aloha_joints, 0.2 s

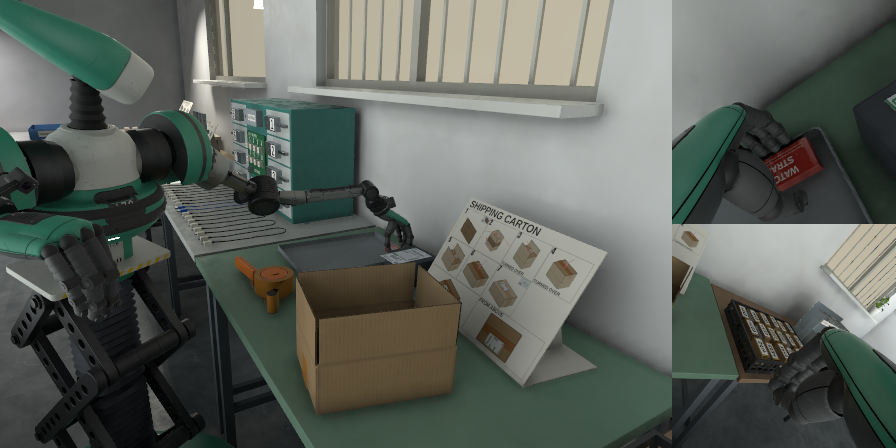R joints 40 100 -25 127 90 -30 14, 489 -272 325, 38 18 -91, 82 39 42, 0, tips 13 43 123, 22 50 125, 3 50 125, -13 51 122, -27 53 109. L joints 15 52 27 56 35 -59 18, 404 760 36, 8 -9 -99, -53 -85 4, 53, tips 15 -13 124, 21 -81 125, 5 -80 125, -12 -82 122, -27 -84 109. Torso joints 255. Base. Camera 957 -528 574, -50 81 -31, 85 53 1
[0.261, 0.915, 0.478, 0.972, 0.610, -1.026, 0.320, 0.55, 0.015, -0.013, 0.124, 0.021, -0.081, 0.125, 0.005, -0.080, 0.125, -0.012, -0.082, 0.122, -0.027, -0.084, 0.109, 0.692, 1.749, -0.435, 2.216, 1.572, -0.530, 0.237, 0.00, 0.013, 0.043, 0.123, 0.022, 0.050, 0.125, 0.003, 0.050, 0.125, -0.013, 0.051, 0.122, -0.027, 0.053, 0.109, 0.255, 0.000, 0.000, 0.000]

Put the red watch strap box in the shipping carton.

[0.260, 0.917, 0.480, 0.978, 0.611, -1.034, 0.322, 0.56, 0.015, -0.012, 0.124, 0.021, -0.081, 0.125, 0.004, -0.082, 0.125, -0.012, -0.082, 0.122, -0.027, -0.084, 0.109, 0.692, 1.749, -0.435, 2.216, 1.572, -0.531, 0.237, 0.00, 0.014, 0.044, 0.122, 0.022, 0.048, 0.124, 0.003, 0.049, 0.125, -0.012, 0.051, 0.121, -0.027, 0.053, 0.109, 0.255, 0.000, 0.000, 0.000]
